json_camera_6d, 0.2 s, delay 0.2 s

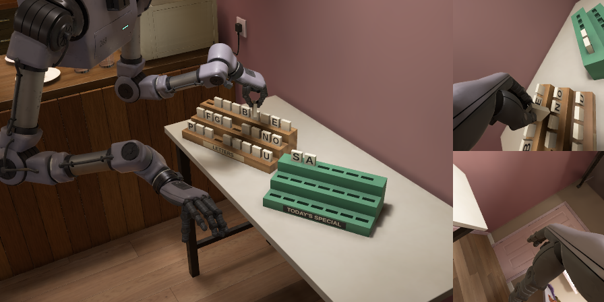R -53 190 1141, 26 96 -8, 77 -25 -59, 96, tips 15 -12 123, 26 105 124, 5 106 125, -16 106 122, -40 102 103. L 97 -162 1704, 6 70 72, -99 14 -6, 7, tips 15 -35 125, 21 -57 126, 5 -58 126, -12 -43 56, -28 -39 52. Base. Camera 965, -4 -85 -52
{"right": {"position": [-0.053, 0.190, 1.141], "rotation": [0.590, -0.087, 0.802, 0.765, -0.255, -0.591], "gripper": 0.096, "thumb": [0.015, -0.012, 0.123], "index": [0.026, 0.105, 0.124], "middle": [0.005, 0.106, 0.125], "ring": [-0.016, 0.106, 0.122], "little": [-0.040, 0.102, 0.103]}, "left": {"position": [0.097, -0.162, 1.704], "rotation": [0.143, 0.703, -0.697, -0.988, 0.145, -0.056], "gripper": 0.007, "thumb": [0.015, -0.035, 0.125], "index": [0.021, -0.057, 0.126], "middle": [0.005, -0.058, 0.126], "ring": [-0.012, -0.043, 0.056], "little": [-0.028, -0.039, 0.052]}, "base": [0.000, 0.000, 0.000]}

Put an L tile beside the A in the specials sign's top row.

{"right": {"position": [-0.052, 0.190, 1.141], "rotation": [0.590, -0.088, 0.802, 0.765, -0.254, -0.591], "gripper": 0.096, "thumb": [0.015, -0.012, 0.123], "index": [0.026, 0.105, 0.124], "middle": [0.005, 0.106, 0.125], "ring": [-0.016, 0.106, 0.122], "little": [-0.040, 0.102, 0.103]}, "left": {"position": [0.154, -0.125, 1.639], "rotation": [-0.512, 0.633, -0.581, -0.829, -0.186, 0.528], "gripper": 0.000, "thumb": [0.016, -0.046, 0.121], "index": [0.021, -0.051, 0.124], "middle": [0.005, -0.053, 0.124], "ring": [-0.012, -0.043, 0.056], "little": [-0.027, -0.039, 0.052]}, "base": [0.000, 0.000, 0.000]}
